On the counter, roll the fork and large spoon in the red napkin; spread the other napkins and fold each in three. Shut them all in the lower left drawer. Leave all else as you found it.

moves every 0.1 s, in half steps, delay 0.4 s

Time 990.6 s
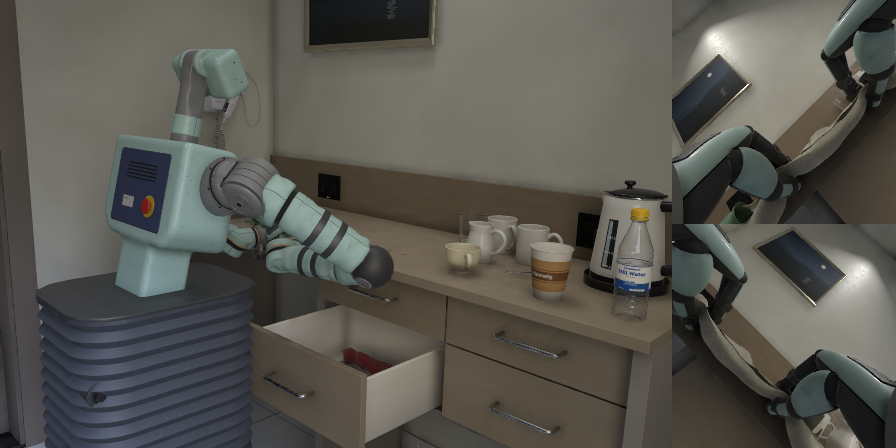C511 R499600667551560562539420545001t512530606i518543606m504544607e521585577 L477600690566560546451580465001t513470605i518457606m503456607e387597717

Lt501485494i498512495m501509496
hold
Li498511496
hold
hold
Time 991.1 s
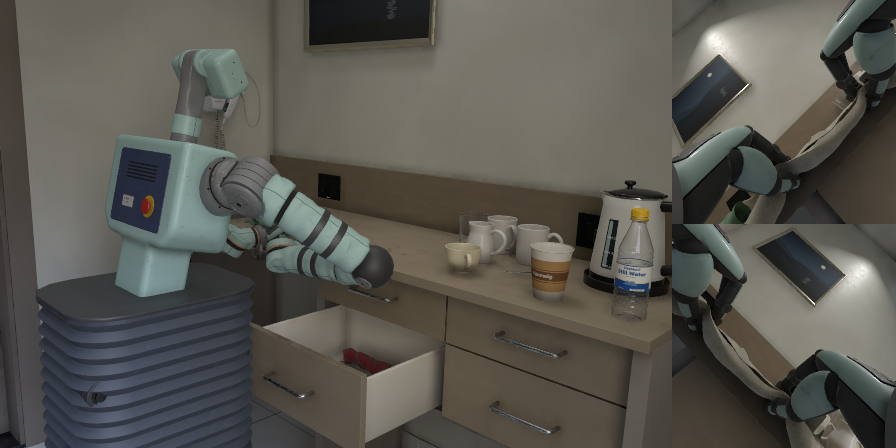C511 R499600667551560562539420545000t512530606i518542606m502544607e521585577 L477600690566560546451580465000t513468605i518457606m504456607e386597717

R500500500499500501500 L500498500499500501500
R499498499497500503500 L500498500497500503500
R499494499496500504500 L499496499497500503500
R497492497494498505500 L497492497496502504500e504494504
R497490497494498505500 L497488497493502507500e505494506
R497488497494500508500 L495486497492500509500e504498502
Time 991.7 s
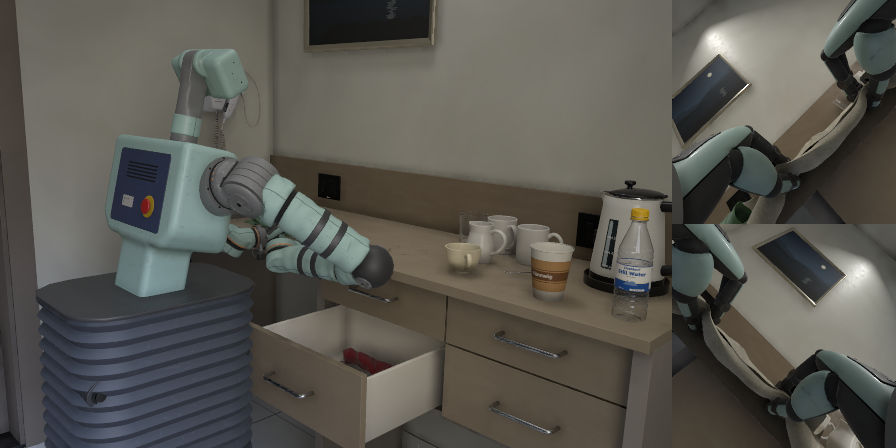C511 R499600667551560562539420545000t512530606i518542606m502544607e521585577 L477600690566560545451580465000t513468605i518457606m504457606e387597717

R496484496491500511500 L493484495492500509500
R492484494488498511500e508486503 L495484494491502511500
R491486492488498511500 L493488493488502513500
R492488491488498513500 L491490492488502513500
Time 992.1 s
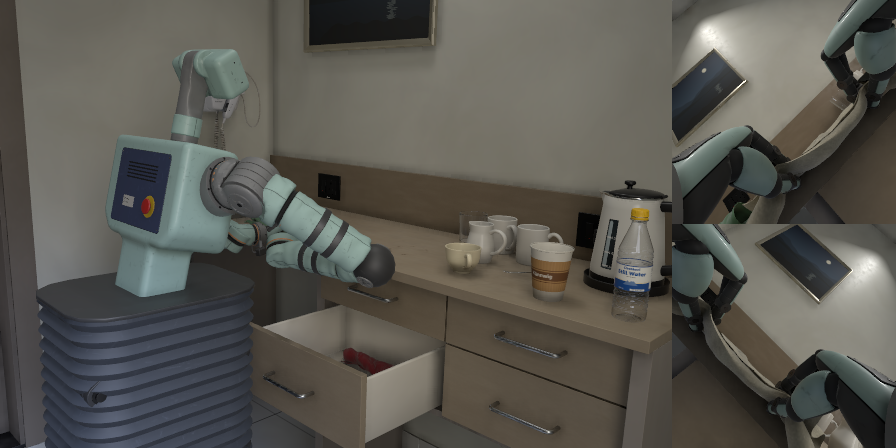C511 R498599666548565559542424549000t512531606i518542606m503542606e521584576 L477599690563565542447576461000t513468605i518457606m504458606e387597718

R485494495486498515500e474540486 L491492492489502515500
R485498495485498513500e409616458 L492496491489500515500
R492504491487498512500e366640448 L494506490488500513500
R504512483491500511500e375604459 L495514488488500513500
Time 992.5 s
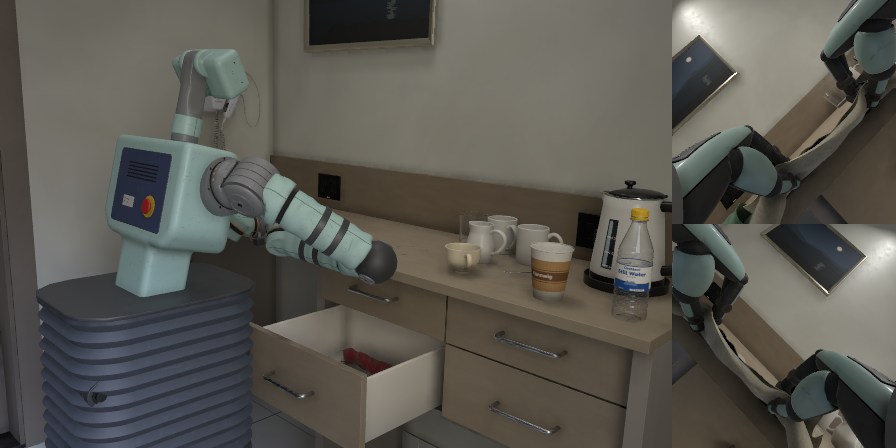C511 R497596665541574554548433556000t512531606i518542606m503542606e522583577 L475596688557574536440567456000t513468605i518457606m504458606e388598716

R505522482491502511500e429548472 L498520486488500513500
R504528486490500509500 L501526486489502512500
R505530485491500508500 L505530485491502511500
R507534481492500509500 L508534482492502509500
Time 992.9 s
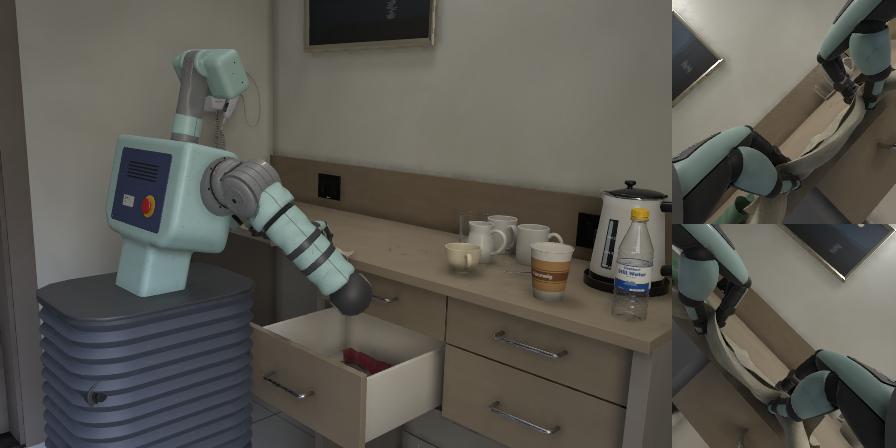C511 R494597664532583547553444563000t512531605i518542606m503542606e505602570 L474597686550582529434557452000t513468605i518457606m504458606e388600714

R510536478494498508500 L511534479493502507500e507504493
R513536478493498507500 L510536478494502505500e510502494
R514536480493498507500 L511536479494502505500e510504491
R515534478493498507500 L515534478493502507500e513506488
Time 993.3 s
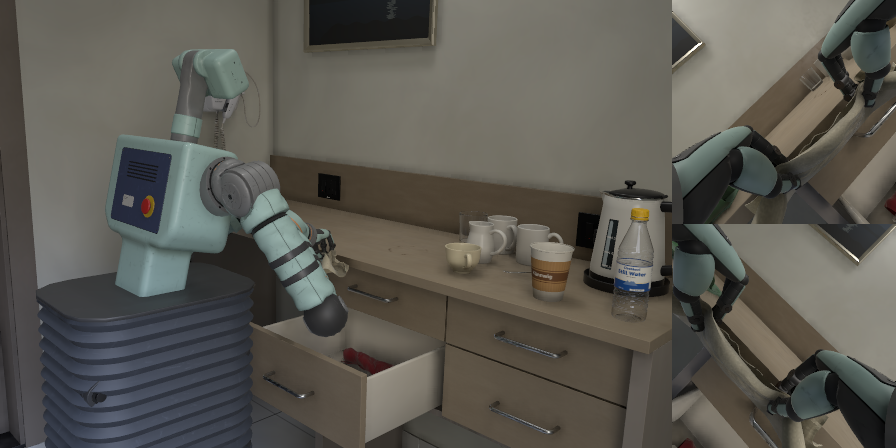C511 R496604659525589539558454567000t512531605i518542606m503542606e496608562 L474605683541589521428545448000t513468605i518457606m504458606e389603710

R519532473493498507500 L520530474494502508500e521506484
R524528470494498505500 L524528470495502507500e527506479
R532522466494500505500 L530522465495500507500e534506472
R538518461494500505500 L536518462495500507500e542504468
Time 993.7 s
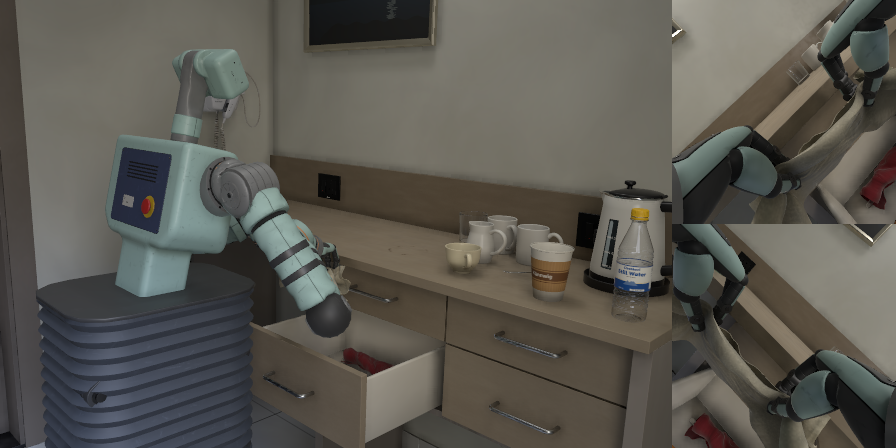C511 R498612655519591536559460570000t512531605i518542606m503542606e498605555 L477612678537591517425540447000t513468605i518457606m504458606e391604708

R539516460494500505500 L539516460494500505500e543502467
R539516460494500505500 L539516460494500505500e543502467
R538516461493500504500 L538516461495500507500e543500467
R536520465493500504500 L535518464495500507500
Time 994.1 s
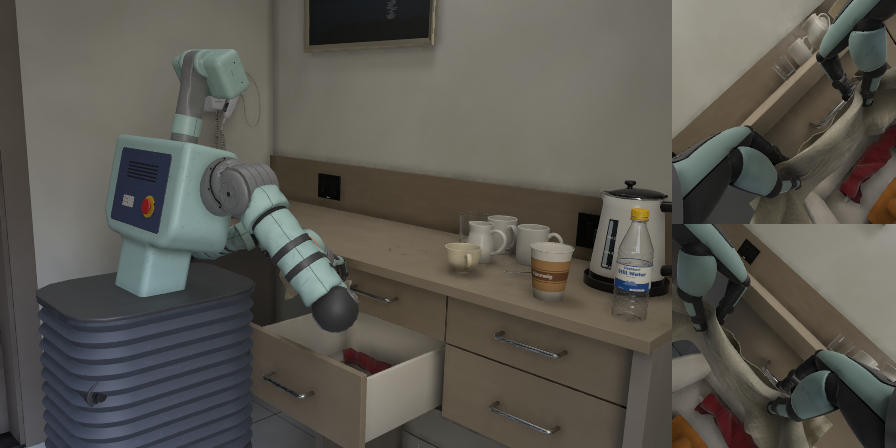C511 R505620647514594531560467573000t512531605i518542606m503542606e503595543 L484620671531594512423533446000t513468605i518457606m504458606e399606701

R530526471496500504500 L529524472494502505500
R523532477496502504500 L522532480496502504500
R515542487493502504500 L515542487496500504500
R509548495494500502500 L509548495496500504500e509494498
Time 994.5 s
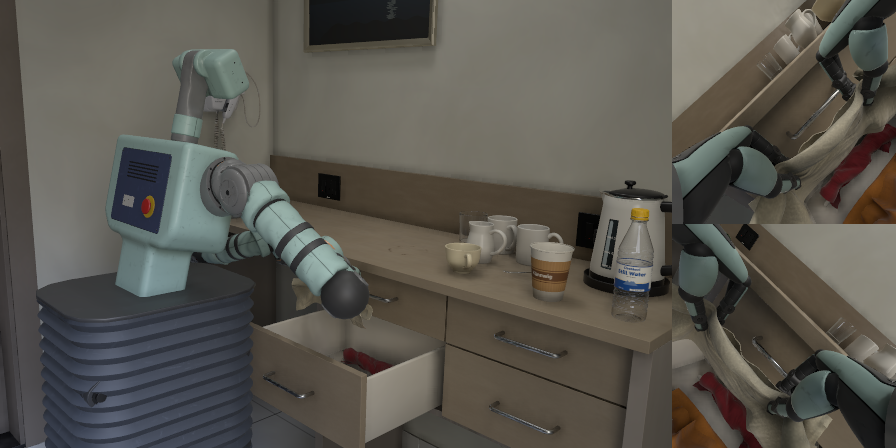C511 R514624639510596526561473575000t512531605i518542606m503542606e506585535 L493624662526596509421527445000t513468605i518457606m504458606e409606693

R507550496496500504500 L507550496496500504500e507494502
R507550496496500504500 L506550498497500505500e509496498
R507550496494500502500 L506550498497500505500e509498495
R506548498494500502500 L506548498497500503500e507496496
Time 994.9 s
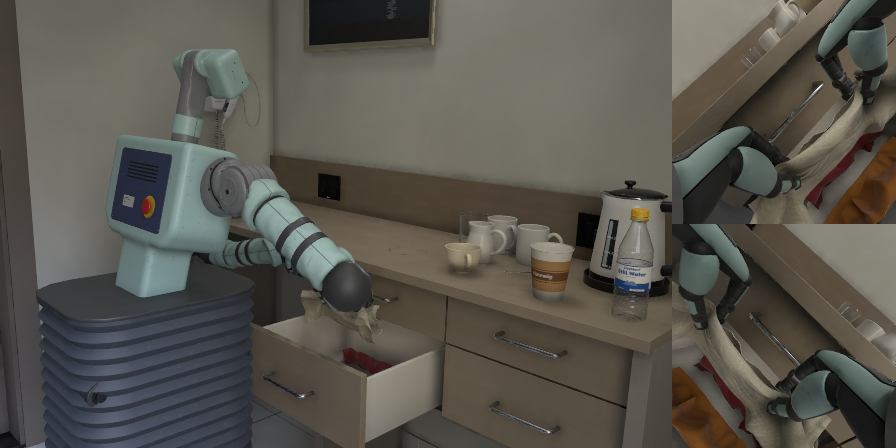C511 R519632634507597522562478575000t512531605i518542606m503542606e506584533 L497632658523597506420522444000t513468605i518457606m504458606e411606690

R501544499497500503500 L503544497497500503500
R500540500 L501538499
R499536499499500501500 L499536499
R499534499 L497534500
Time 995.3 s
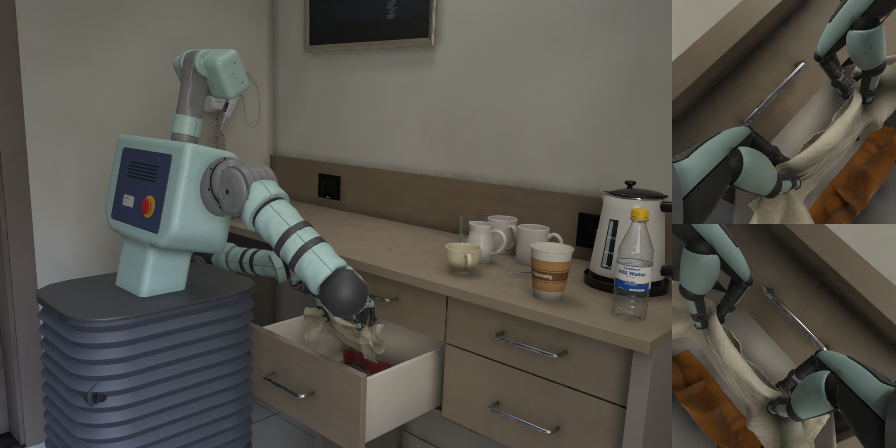C511 R521644633505598519563482576000t512531605i518542606m503542606e504587535 L499644657519598503419517443000t513468605i518457606m504458606e413605689

R499532499 L499532501499500501500
R497528500e498512510 L499530501
R497524500e501508510 L497524500
R499520501499500501500e498510510 L497520500
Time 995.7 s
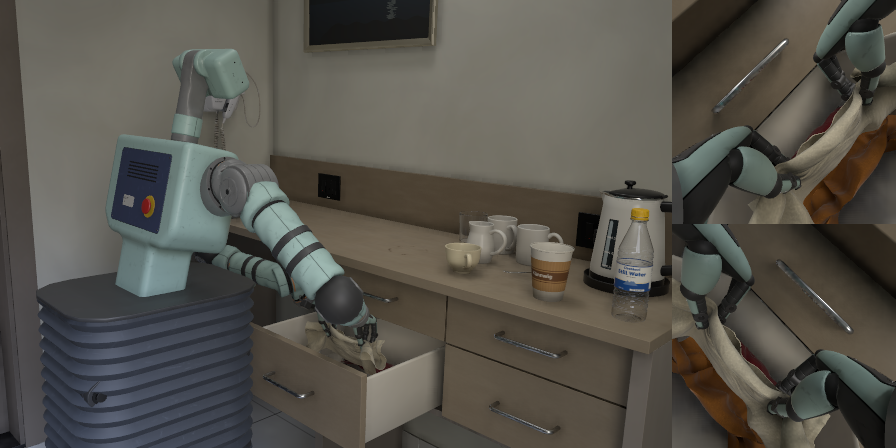C511 R522654633503598517563485576000t512531605i518542606m503542606e502591537 L500654656517598502419516443000t513468605i518457606m504458606e414605688

R500514500e497508508 L497514500
R499510499 L497510500499502501500
R497506500 L499506501
L499502501
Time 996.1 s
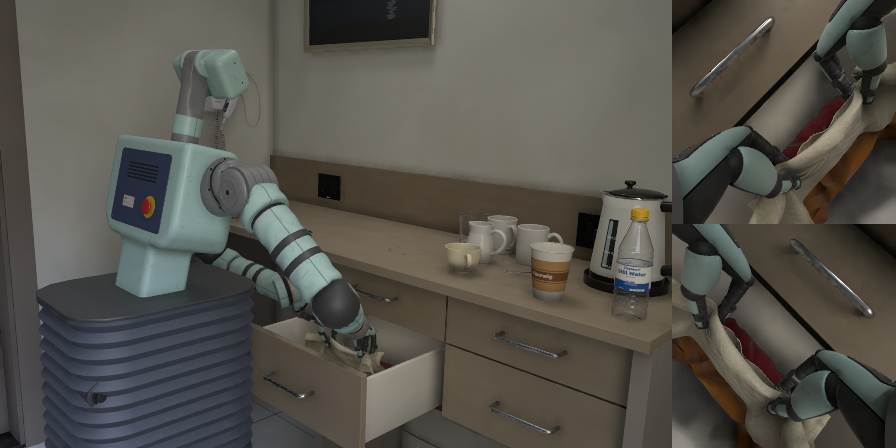C511 R521661633503599517563485576000t512531605i518542606m503542606e501594539 L500661656517599502419515443000t513468605i518457606m504458606e414606686

R499498501
hold
hold
hold
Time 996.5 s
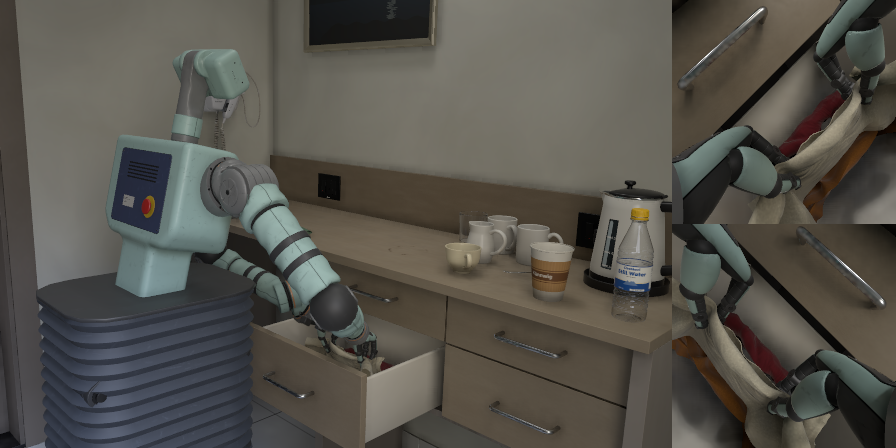C511 R522665633502599516563486576000t512531605i518542606m503542606e500596540 L500665656516599501419514444000t513468605i518457606m504458606e415606686

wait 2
R500496500501498499500 L499498501501504499500
R500498500500496497500 L499498501501508499500
R501498501500494497500 L500498503501510499500e506488516
R501498501501492499500 L501498504501514499500
R501498501500490497500 L501500504501518499500
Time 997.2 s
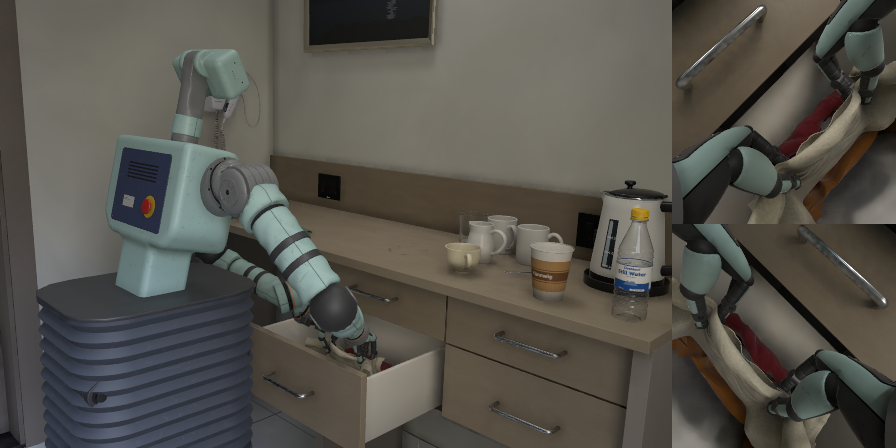C511 R522665633502599517563486576000t512531605i518542606m503542606e500596540 L500665656516599501418514444000t513468605i518457606m504458606e415606686

R503500503500488497500 L501500504503522497500
R503500503502488496500 L501498504503522497500
R503498503502488496500 L502498506503522497500
R504498502502488496500 L501500504501522499500
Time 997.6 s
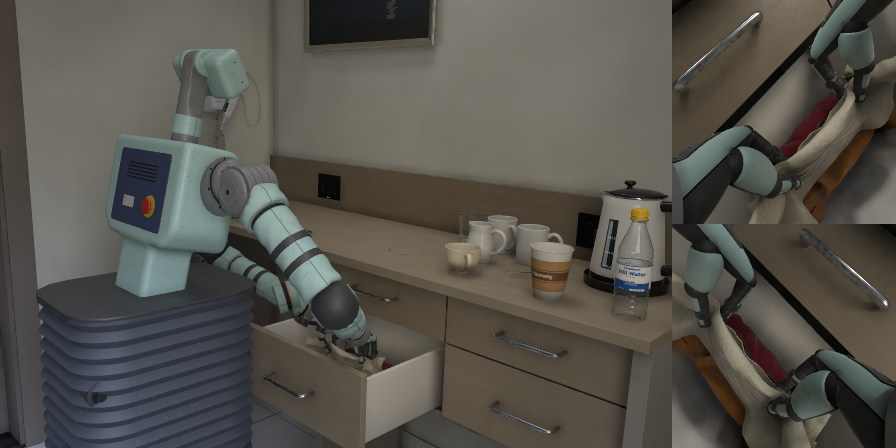C511 R522665634503598517559484579000t512531605i518542606m503542606e501595540 L500665657517599501414515451000t513468605i518457606m504458606e415604689

R504502502500488497500 L501502504501520499500
R501506501500490497500 L500506503501518499500
R500510500499492499500 L497510503501514501500
R497514497497494503500 L496514501500508503500e511490503
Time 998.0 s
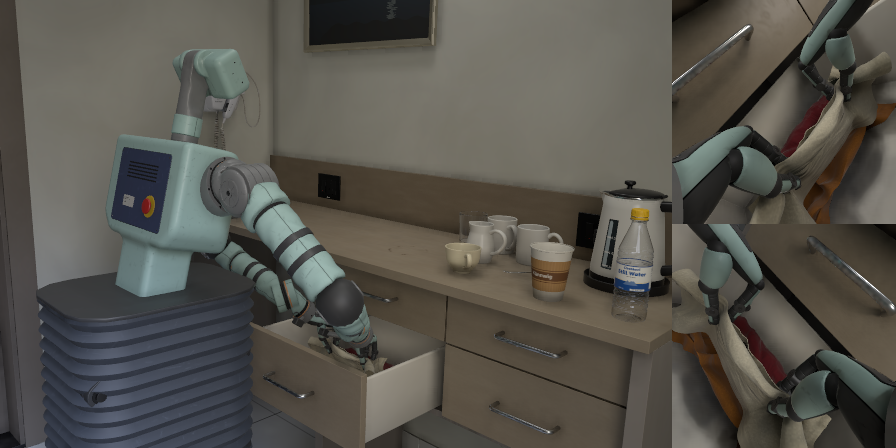C511 R523666635504598519550482584000t512531605i518542606m503542606e504593541 L501666658519598500407518468000t513468605i518457606m504458606e416600695

R496516496497496503500 L494516500498504504500
R496516496496498501500 L493516498498502504500
R492514494491498502500 L490514495498500507500
R489512491490500504500 L489512491498498510500
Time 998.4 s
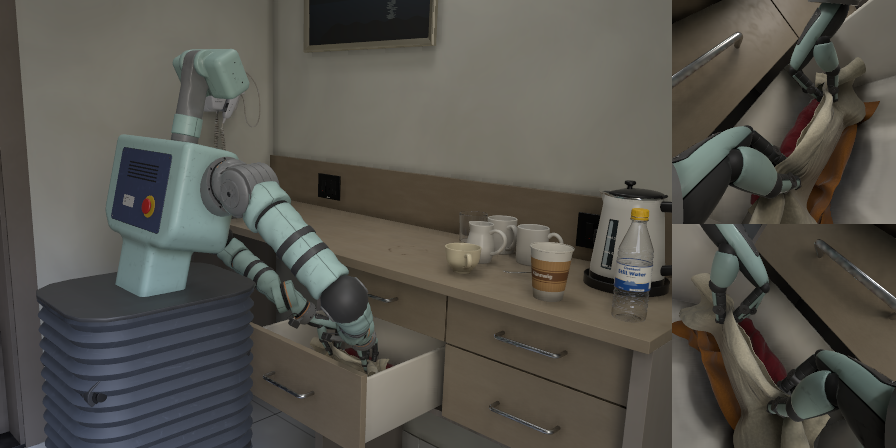C511 R524668635504598518544482588000t513531606i518543606m503541606e506592543 L502668658519598499404518480000t513468605i518457606m504458606e418598697

R488512489488502505500 L488512489498498513500
R487510488488502505500 L485512489498496513500
R487510488488502505500 L486510491498494513500
R487510488488502505500 L486510491498494513500
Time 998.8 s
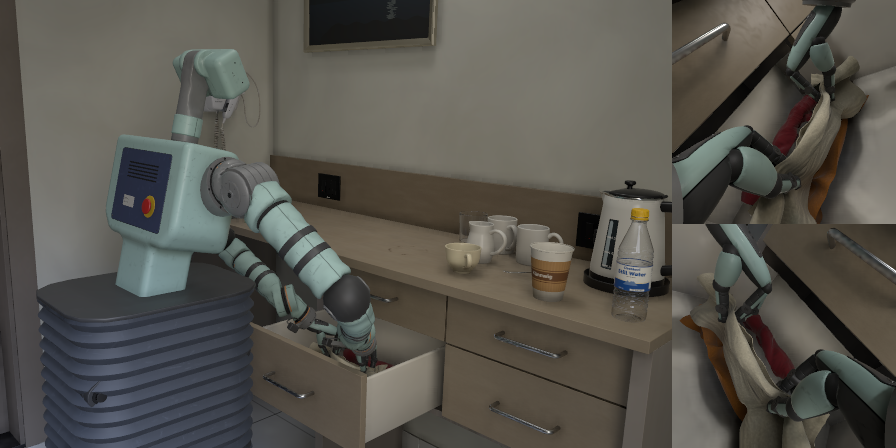C511 R523672634502599515543486589000t513531605i518543606m503541606e506592544 L501672657515599498403515481000t513468605i518457606m504458606e419598696

R487510488487504506500 L485510489496494514500
R487510488487504506500 L486510491496492514500
R487510488487504506500 L488510489498490513500
R487510488487504506500 L487512488498490513500
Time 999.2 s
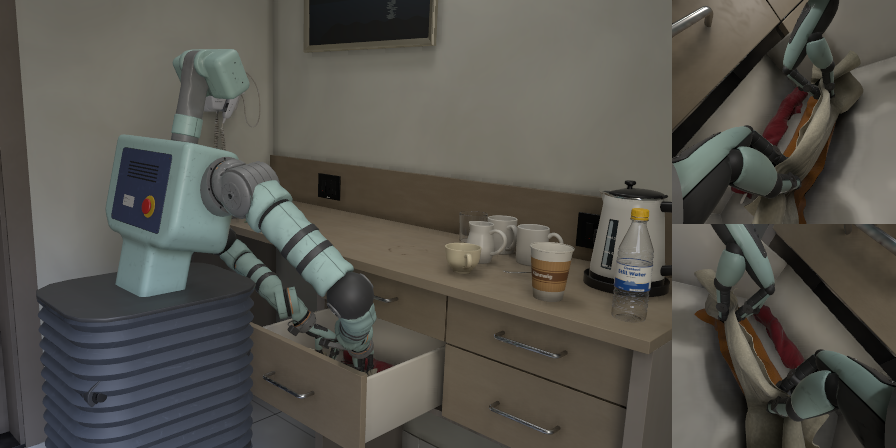C511 R520675631498600506545496589000t513531605i518543606m503541606e508591546 L498675655505600496403504477000t513468605i518457606m504458606e420599692

R485510489488506508500 L485512489496490514500
R485510489490506506500 L485510489495488512500
R487510488488508505500 L485510489497486511500
R487508488488508505500e505502512 L484508488497486511500e505502482
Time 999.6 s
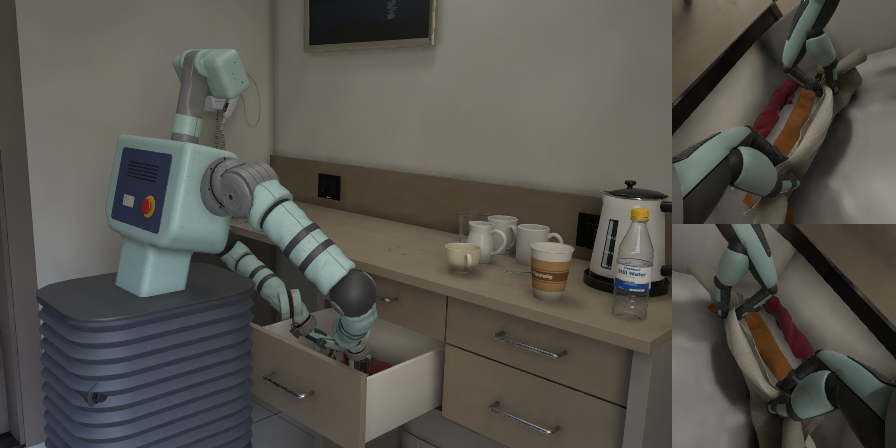C511 R517678629493600497547506588000t513531605i518543606m503541606e510591548 L495678652496600494404494471000t513468605i518457606m504458606e421600688

R488508489491508505500e504502510 L485508489495486510500e505502485
R488508489491508505500 L486508491497486508500e502504485
R489506491493508504500 L488506492498488507500e502504485
R492502494496506504500 L489502494497492505500e501502489
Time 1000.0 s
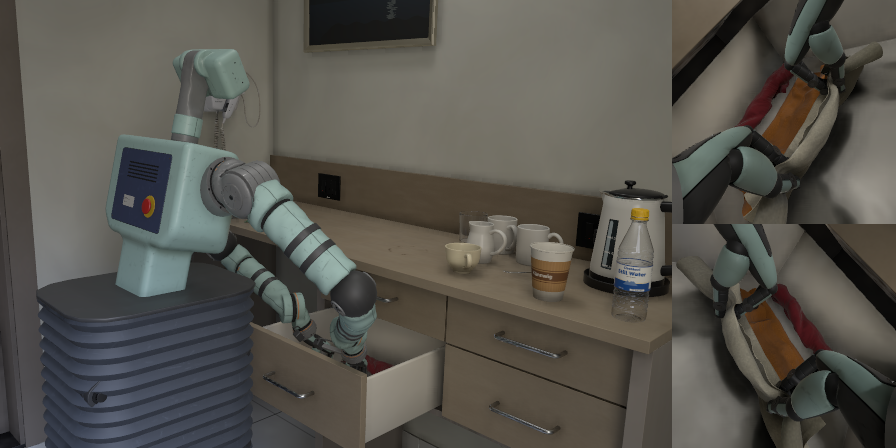C511 R514681626488599490551515585000t513532605i518543606m503541606e509592550 L493681650488599490408485464000t513468605i518457606m504458606e421601685

R493500495 L493500495498494504500
R495500497497502500500
L497498500
hold
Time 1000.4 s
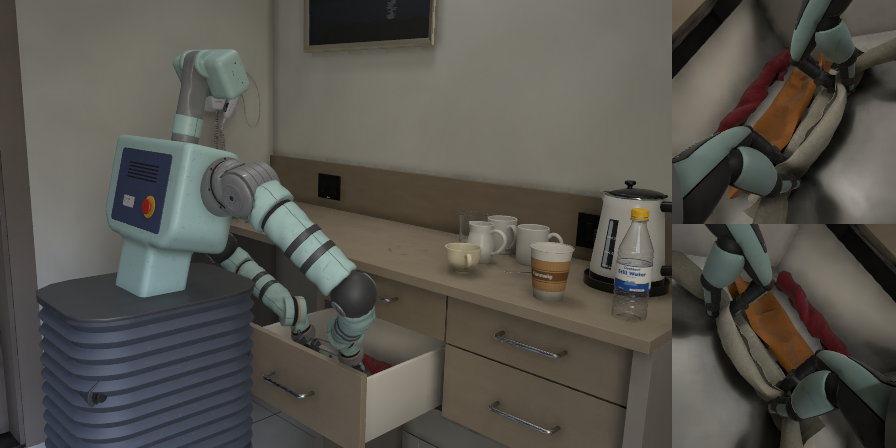C511 R512683624484597485555522580000t513532605i518543606m503541606e509593551 L490683647483598486413478455000t513468605i518457606m504458606e422602682

hold
Rt501516494i498489495 Li499510496m500505497
R499496499t501507497i499497499m501502499 L497496500t500493497i500502499m500498499
R499494499t500491499i500516502m500518501 L497494500t500510500i500486501m500488500
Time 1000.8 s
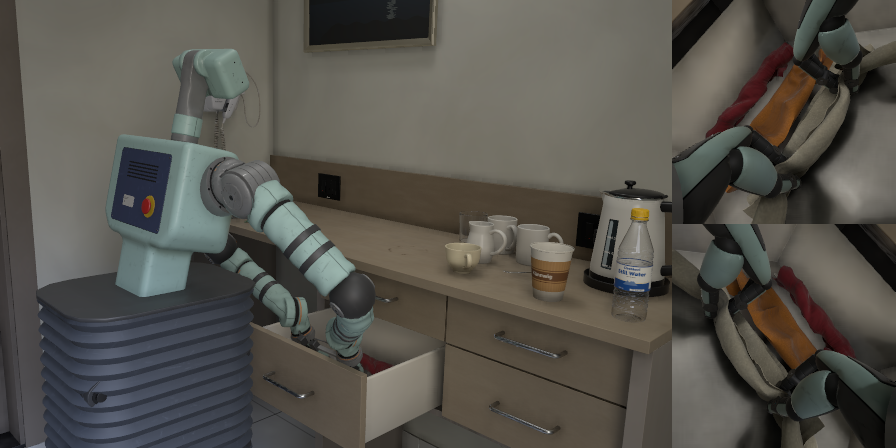C511 R511684623482597483557524579000t513532605i518543606m503541606e509593551 L489684647481597485415476453000t513468605i518457606m504458606e422602681

R496494498t500479499i500521500m500529501 L497494500500498500500t499521500i500477500m500475500
R496494498t499476500i500525499m500524500 L496494498t499524500i499476499m500477500
Rt500483500i500516498 Lt500516499m500484499
R497494500t500493500 L497494500t500507499m500493499
R496494498 L496494498
R496494498 L497494497
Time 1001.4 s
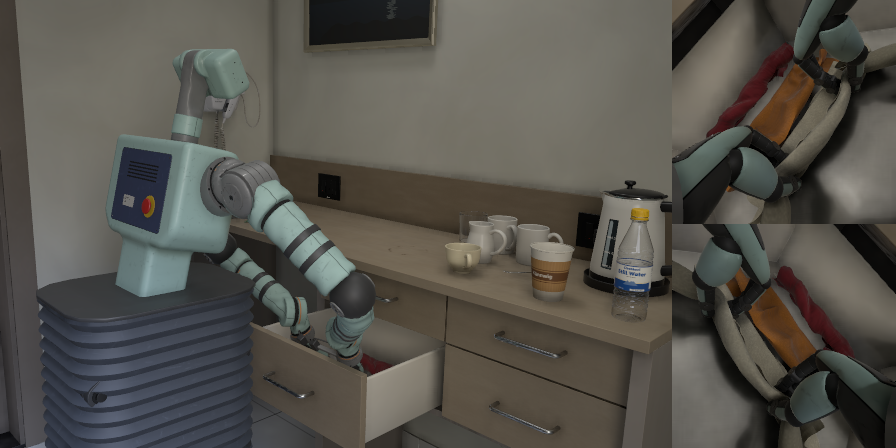C511 R511683623482597483557524579015t513526605i518553607m503555607e509593551 L489683647481597485415476453014t513474605i518447607m504448606e422602681

R497494500 L497494497500498500500
R497494500 L496492498
R496494498
R496494498 L497496500
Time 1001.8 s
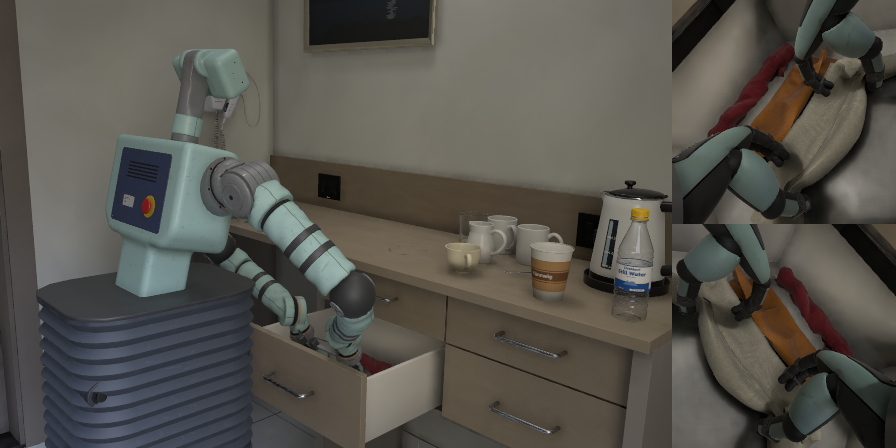C511 R511683623482597483557524579046t513510605i518569605m503569606e509593550 L488683646481597485415476452046t513490604i518431605m504431605e421602682

hold
hold
L497496500
hold
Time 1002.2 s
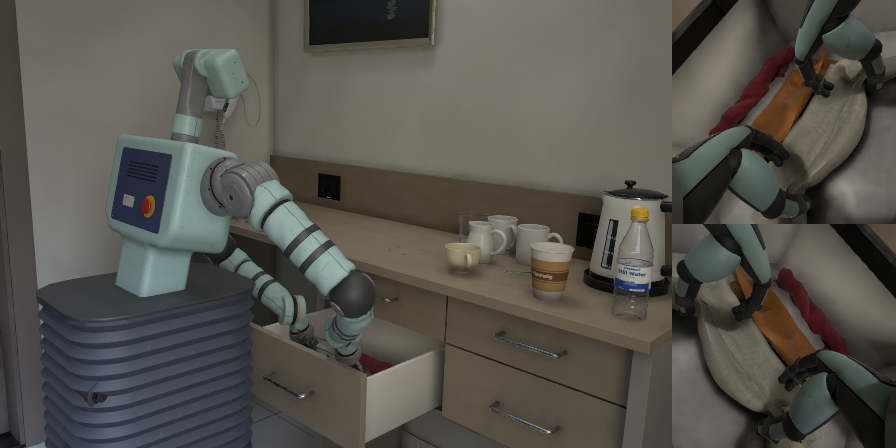C511 R510682622482597483557524579046t513510605i518569605m503569606e509592550 L488682646481597484416476452047t512490604i518431605m504431605e421602682

R499492499 L497492500
R499486499 L497488500
R499480499 L497482500
R499476499 L496476501
R499474499 L496472501
R499472499 L499470501
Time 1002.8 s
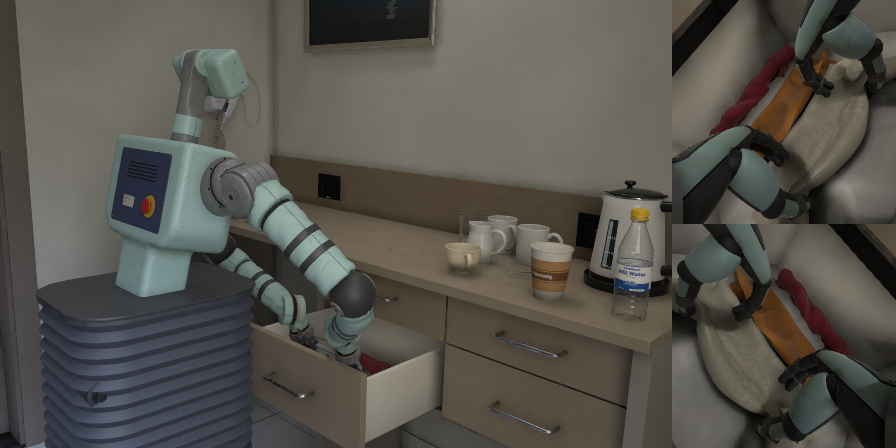C511 R510682622482597483557524579046t513510605i518569605m503569606e509592549 L488682646481597484416476452047t512490604i518431605m504431605e421602682

R500468503501500499500 L500468503500500497500
R502464506504500499500 L500464506502498496500
R504458507506500498500 L502460509502498496500
R505456509504500496500 L505458512503500495500e504488520
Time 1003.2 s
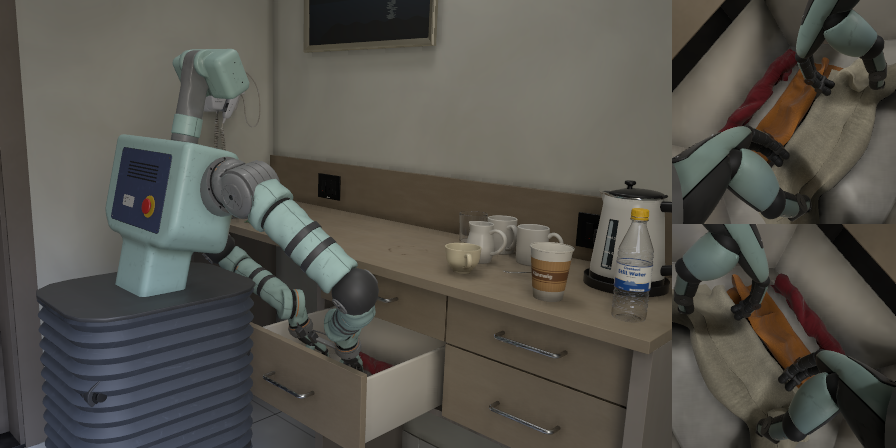C511 R510677622482597483557524579046t513510605i518569605m503569606e510590548 L488677646482597484416476452047t512490604i518431605m504431605e420602685

R506456510504500496500 L506456510503500495500e506488522
R505456512504500496500 L506456510503498495500e503490516
R505456512504500496500 L506456510503498495500
R506456510506500498500 L505456509503500495500
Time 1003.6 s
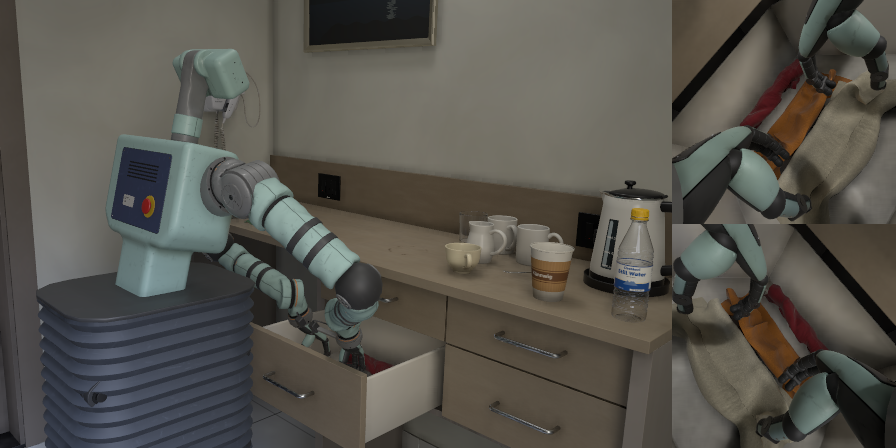C511 R511670623484598486557521580046t513510605i518569605m503569606e512586546 L488670647484598485416479451047t512490604i518431605m504431605e419602688

R504468507504500496500 L502468509503500495500
R501478504503500497500 L501478507
R500488503
R499494501
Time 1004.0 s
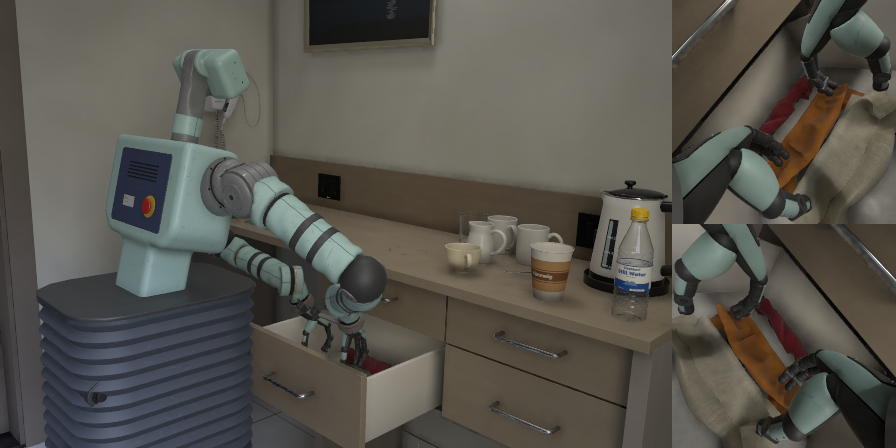C511 R513660626487599490558516580046t513510605i518569605m503569606e514581544 L490659650489599488415484450047t512490604i518431605m504431605e420599693

hold
L499496499
Rt500498500i500502500m500502500 Lt500502500i500498500m500498500
R499492501t500493500i500507500m500507500 L497492503501500499500t500508500i500492500m500492500
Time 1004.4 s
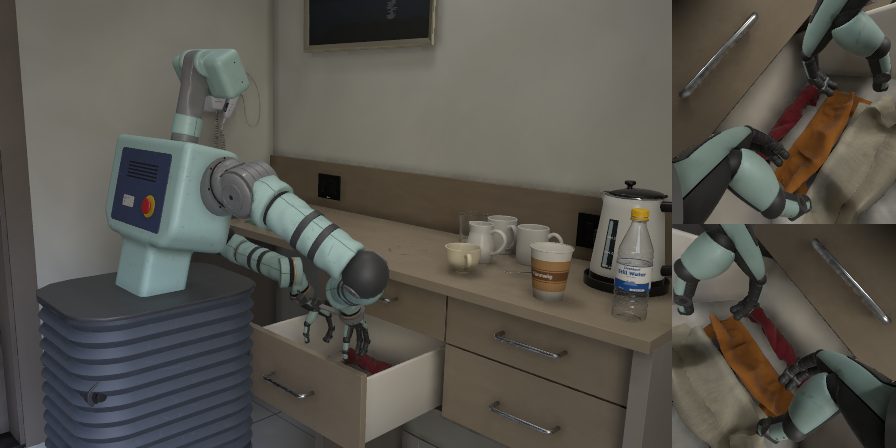C511 R514656627488599492558514581046t513510605i518569605m503569606e515580543 L491656651491599489415486449047t512490604i518431605m504431605e419599694

R500486503501500499500t500488500i500512500m500512500 L497486505t500512500i500488500m500488500
R500474506504500496500e507486499 L498476507502498496500
R501464507507502496500 L497464511502498493500
R501452510509502498500 L496452517502498490500
R501442513510502496500 L496442520503498489500e496490525
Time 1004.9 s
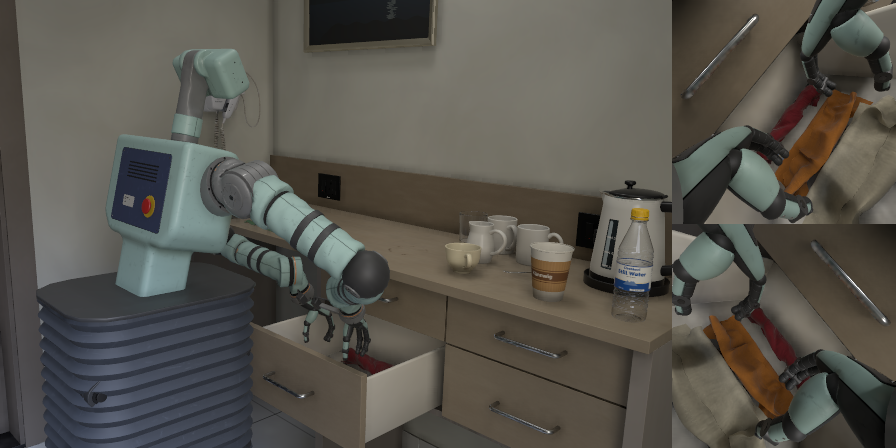C511 R514655627488599492558513581058t513504605i518575605m503575606e515580543 L491655652491599489415487449059t512496604i518424605m504425605e419598694

R503434516510502494500 L497434524505498488500e498488528
R503428516512502492500 L496430525505496488500e494488527
R497428521512502495500 L490428528505496488500e490488525
R487430525510502496500 L483430529505498490500e487488528
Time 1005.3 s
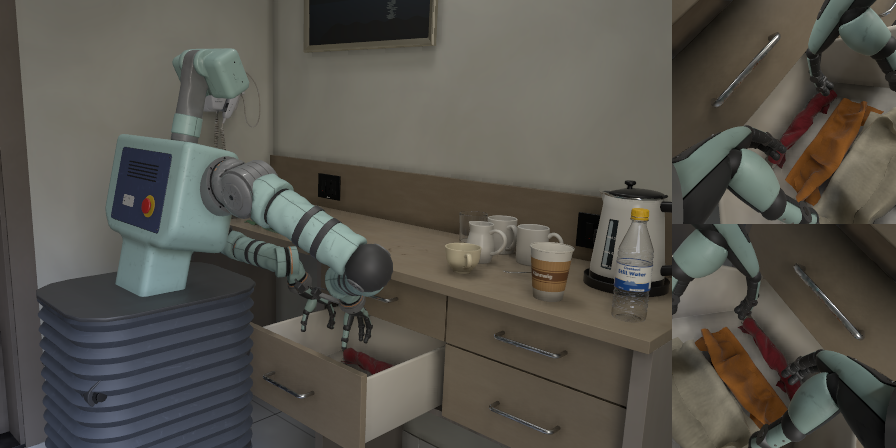C511 R515645630491600499559506580071t513497605i518581605m503581606e517575542 L491645655498600491415494448071t512503604i518419605m504419605e417597699

R474434531503502497500 L473434532
R462436536 L462436536501500501500
R458438540497500500500 L458438540500500503500
R457438539 L457440539500500503500e477484534
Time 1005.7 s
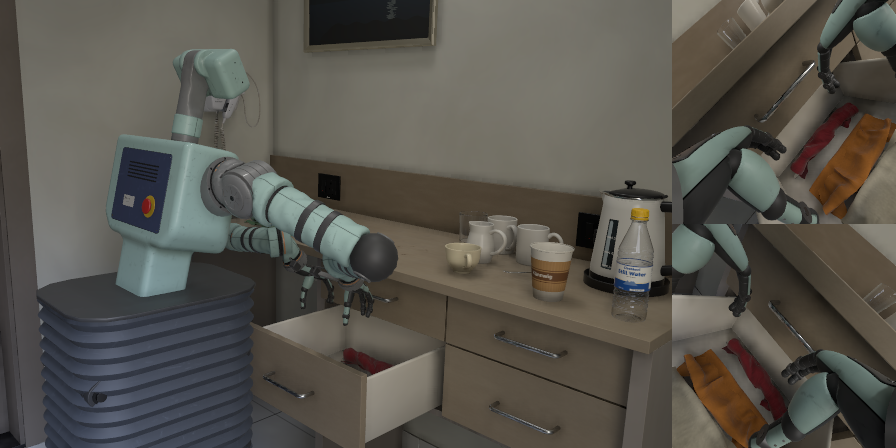C511 R514630634495600507561497580071t513497605i518581605m503581606e519570541 L489630661507600494416503446071t512503604i518419605m504419605e415595705

R455438540497500500500 L455440537501500504500e480480534
R458434540497500500500 L458436540501500504500
R461436540497498500500m501504499 L462438539
R467440538496498501500 L468440536501500504500
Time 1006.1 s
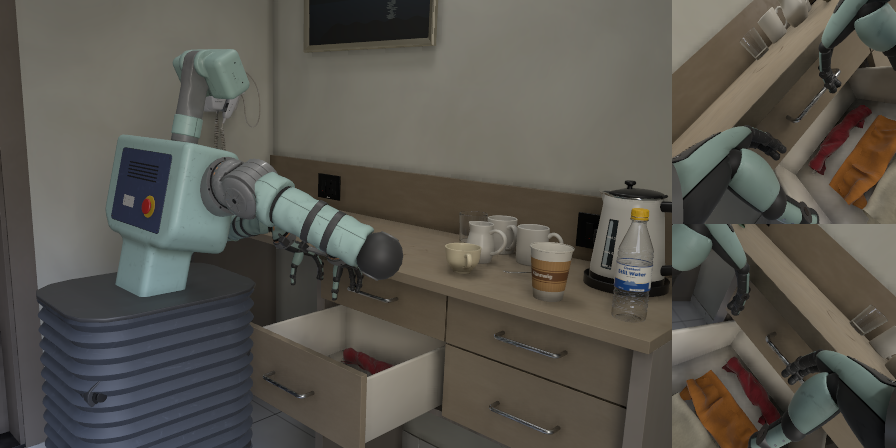C511 R506617642495600506561498579070t513497605i518581605m503579606e523573552 L481617669506600494416502446070t512503604i518419605m504421606e409593712

R474440534494498500500m500501499 L474440531502502506500
R478440530495496497500 L480440529502502509500
R481442530495496497500 L484442527502502509500
R485446535494496500500 L485446532502504506500
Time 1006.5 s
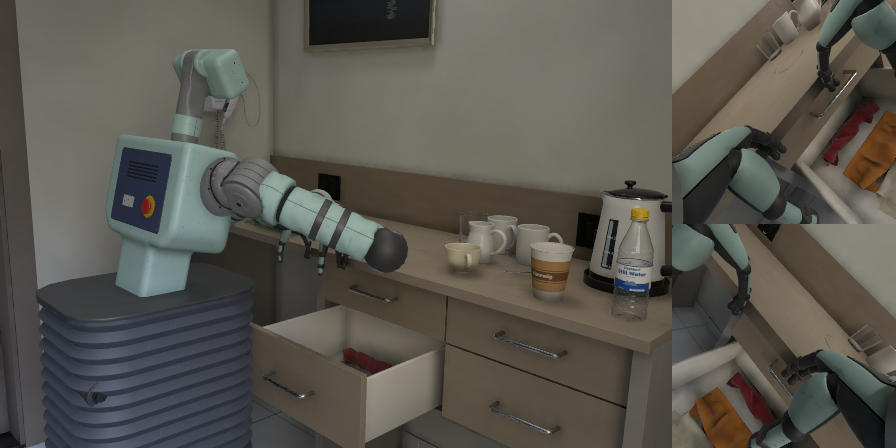C511 R498603651495600504561500580071t513497605i518581605m504581605e527572570 L473603678504600495416501446071t512503604i518419605m504419605e405587720

R490456546494496500500 L492456545501504504500
R495464558 L498466558501502504500
R500472567499498499500 L502472565503502503500e471500510
R503476570499498499500 L502478568e470510505
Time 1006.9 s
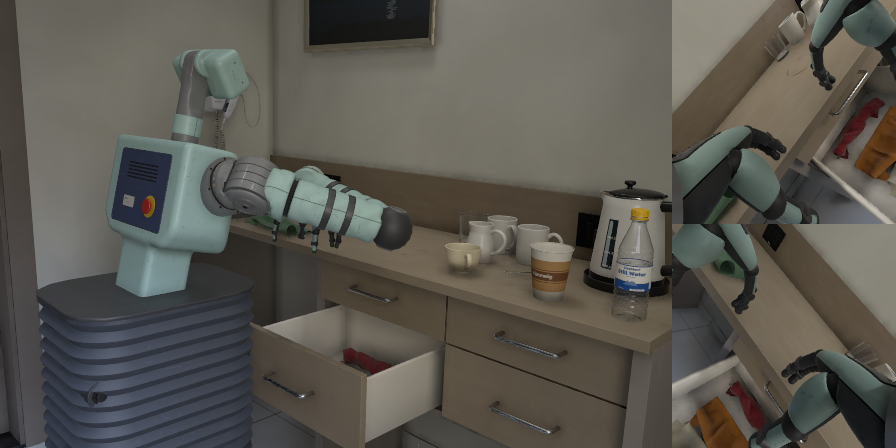C511 R494591658497600499558503581071t513497605i518581605m503582605e530563585 L469591685499600497414497448071t512503604i518419605m504419605e405575727

R496480568 L494482569501500501500e466510506
R485484567500500500500 L485484567e463510506
R471490563 L472488565501500501500e453510507
R460494560 L460492560e444512507
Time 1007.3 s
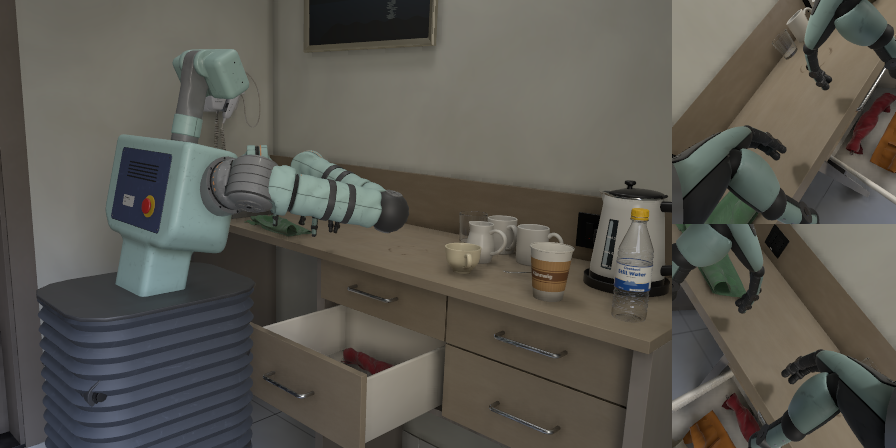C511 R494585673497600496557505582071t513497605i518581605m503582605e529558599 L469585699496600497414496450071t512503604i518419605m504419605e399573731

R454494560 L455494558
R455494558 L457494557
R459494553 L459494553
R462494547 L462494547e458514495
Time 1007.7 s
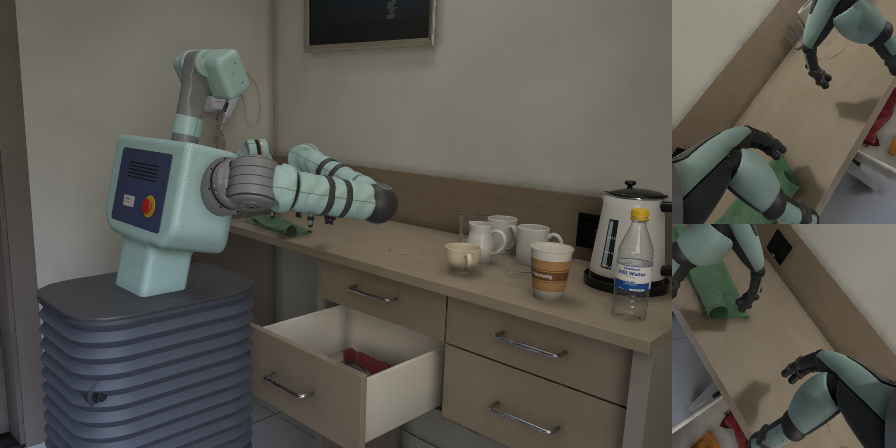C511 R490583686497600495557506582071t513497605i518581605m503582605e525557611 L465583712495600497414495450071t512503604i518419605m504419605e391574732

R469494538 L471496539
R477496528 L477496528
R485496516 L483496517
R491496508 L491496511
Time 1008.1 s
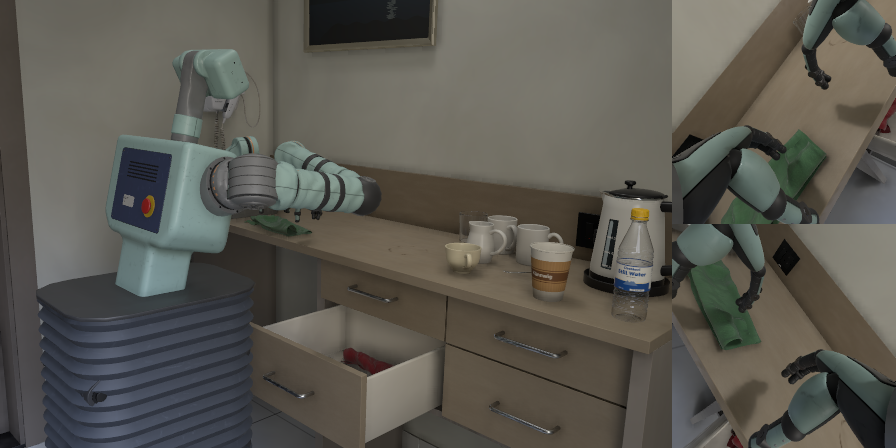C511 R480583699497600495557505582071t513497605i518581605m503582605e517555624 L455582725496600498414495450071t512503604i518419605m504419605e378576733

R496496504 L497496503
hold
hold
hold
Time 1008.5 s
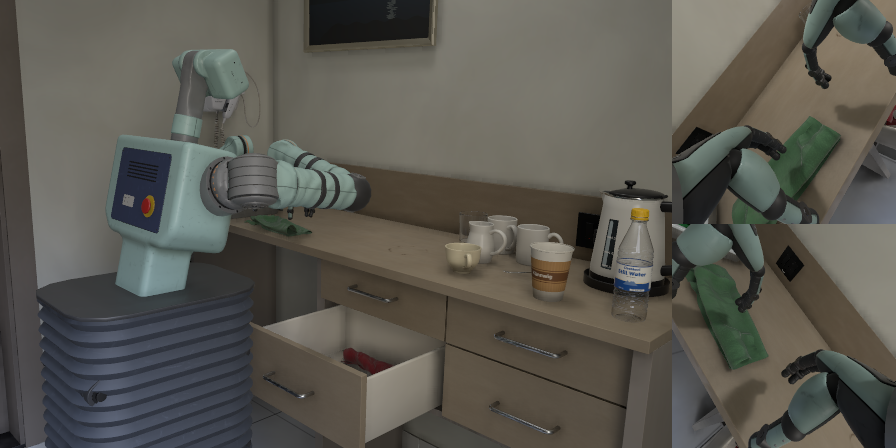C511 R476582705497600496557505582071t513497605i518581605m503582605e511554631 L451582732495600498414495450071t512503604i518419605m504419605e372577732

hold
hold
R500496494 L500496494
R502496493 L502496493
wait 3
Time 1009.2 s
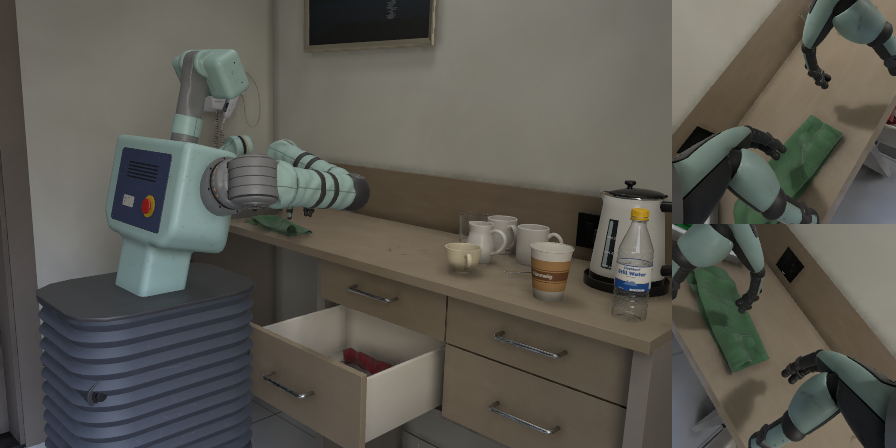C511 R476582705497600496557505582071t513497605i518581605m503582605e511554632 L451582732495600498414495450071t512503604i518419605m504419605e371577732

R494498505 L496498504
R488500513 L491500514
R482504524 L484502530
R472506535e463512530 L478504541e484520488
R468506542 L474506549e485524486
